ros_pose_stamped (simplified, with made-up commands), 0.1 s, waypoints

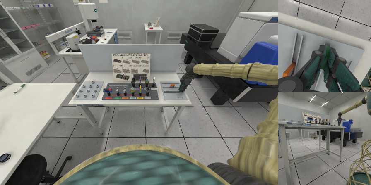R 746 -508 911, 0 1 -100, -99 11 0, 8. Base. Camera 131 -11 1539, 70 -8 -71, -12 -99 0
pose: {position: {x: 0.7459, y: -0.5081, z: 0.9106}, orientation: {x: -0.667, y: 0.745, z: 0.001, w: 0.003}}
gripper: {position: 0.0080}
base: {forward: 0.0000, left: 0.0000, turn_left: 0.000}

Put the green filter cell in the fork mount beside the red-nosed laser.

pose: {position: {x: 0.7459, y: -0.5081, z: 0.9606}, orientation: {x: -0.667, y: 0.745, z: 0.004, w: 0.000}}
gripper: {position: 0.0007}
base: {forward: 0.0003, left: 0.0000, turn_left: 0.000}
